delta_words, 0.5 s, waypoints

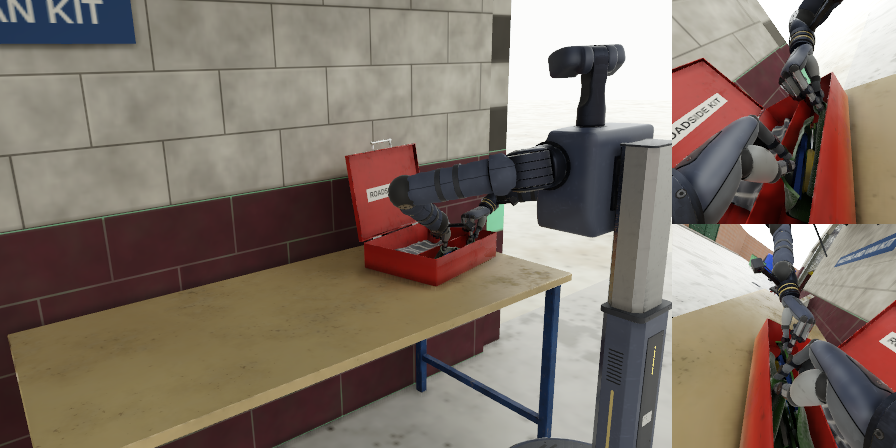R 481 590 1942, -26 92 -30, -81 -38 -46, 0, tips 15 41 125, 22 55 126, 7 45 63, -10 43 56, -22 42 51. L 369 593 1883, 10 91 40, -23 41 -88, 0, tips 15 -39 125, 16 -53 126, 7 -45 63, -11 -43 56, -22 -42 51. Base. Camera 697, -1 25 97, 100 4 0

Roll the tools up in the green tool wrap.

R right 0 open 1t502519493i497481492m500500500r500500500l500500500 L right 1 up 5 near 9 cw 1 open 1t502478492i504520492m500500501r500500500l501500500 B500500500
